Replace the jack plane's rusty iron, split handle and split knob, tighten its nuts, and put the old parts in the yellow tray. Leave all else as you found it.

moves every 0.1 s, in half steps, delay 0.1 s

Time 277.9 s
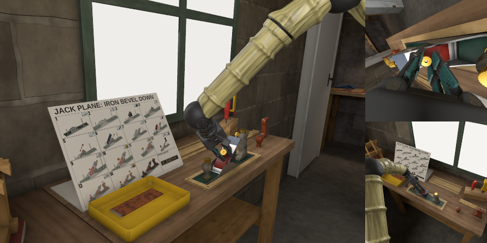C514 R540583477545571554414551504021e596457422

R500500500550574556490e501522434
R500500500548570554500e501512464
R500500500535552539500
R500500500517526519500
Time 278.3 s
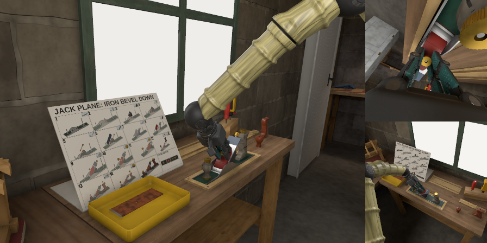C514 R540583477544571555415513551019e596459414

Re500502496
hold
hold
hold
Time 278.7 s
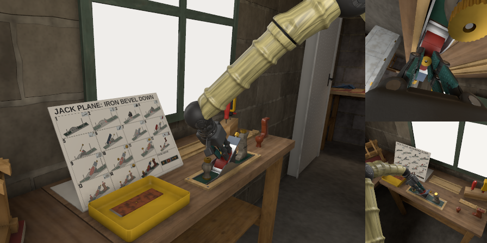C514 R541583477545571554418507557019e596460413

R500500498502500500514
hold
hold
hold
hold
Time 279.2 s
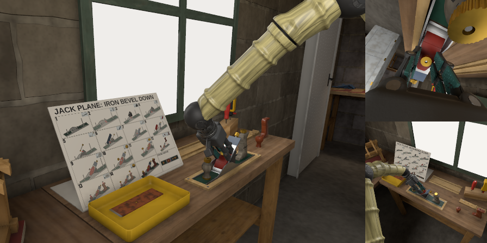C514 R540583477545571555418507557033e596460413

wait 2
R500498500
R496492494e501494508
R491484487500500500510e505486516
R487476485500502502500e506478527
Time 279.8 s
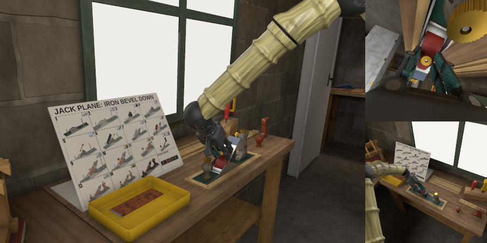C514 R539581476544571555418507557040e597459414

R487472485498504506500e509468535
R492470493493504511500e514454547
R504468504491506515500e524440558
R522458524486512523500e539418565
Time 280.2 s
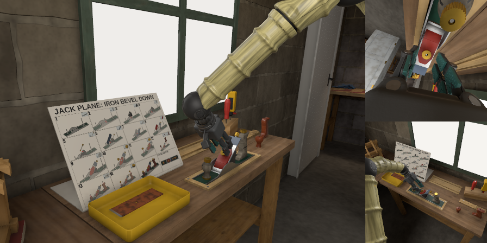C514 R538576474541575552420504559043e599452420

R539446543480518531500
R555438562475522536500
R564438573473524538500e591388597
R568446580471524536500e597400614
